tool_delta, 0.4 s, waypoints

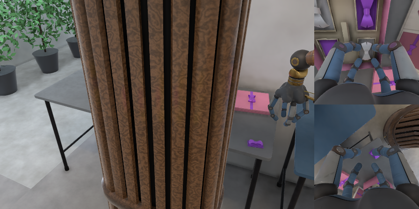R 568 669 959, 0 100 0, -97 0 26, 53, tips 0 -37 179, 36 0 179, 0 36 179, -36 0 178. L 317 789 1316, -3 99 14, -48 -14 86, 52, tips 0 36 179, 36 0 179, 0 -36 179, -36 0 179. Base. Camera 858, -1 52 86, 100 3 0

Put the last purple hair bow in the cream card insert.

R500503502500500498499t500500500i500500500m500500500r500500500 L500501493500500500502t500500500i500500500m499498500r499500500 B500500500
